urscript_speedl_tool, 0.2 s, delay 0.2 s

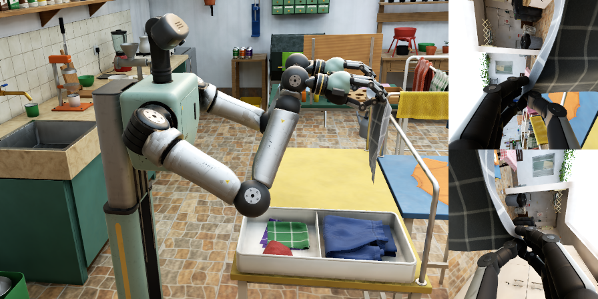R 413 319 1143, 97 18 -18, 18 -98 -3, 0, tips 0 -9 146, 23 -4 144, 0 6 149, -23 -4 145. L 452 321 1364, 97 18 -18, -17 98 4, 0, tips 0 7 146, 23 1 145, 0 -8 149, -23 2 145. Base. Camera 869, -1 37 93, 100 4 0

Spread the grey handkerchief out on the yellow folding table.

speedl(in_tool([0.010, 0.001, 0.001, 0.00, 0.00, 0.00]), a=5) # right
rq_move(255) # right
set_thumb([0.000, 0.000, 0.000]) # right
set_index([0.000, 0.000, 0.000]) # right
set_middle([0.000, 0.000, 0.000]) # right
set_ring([0.000, 0.000, 0.000]) # right
speedl(in_tool([-0.010, 0.001, 0.001, 0.00, 0.00, 0.00]), a=5) # left
rq_move(255) # left
set_thumb([0.000, 0.000, 0.000]) # left
set_index([0.000, 0.000, 0.000]) # left
set_middle([0.000, 0.000, 0.000]) # left
set_ring([0.000, 0.000, 0.000]) # left
set_base([0.007, 0.159, 0.00])
